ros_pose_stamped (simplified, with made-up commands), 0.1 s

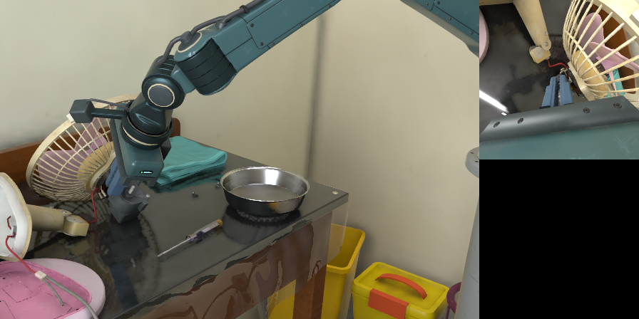R 649 33 74, 37 -44 -82, 24 -81 54, 6. Camera 537 856 426, -8 -93 -35, -100 7 4
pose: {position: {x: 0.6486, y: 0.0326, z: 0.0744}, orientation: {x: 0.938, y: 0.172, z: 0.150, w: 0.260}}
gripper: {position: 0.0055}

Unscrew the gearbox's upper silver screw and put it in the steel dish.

pose: {position: {x: 0.6479, y: 0.0345, z: 0.0734}, orientation: {x: 0.897, y: 0.324, z: 0.104, w: 0.282}}
gripper: {position: 0.0000}
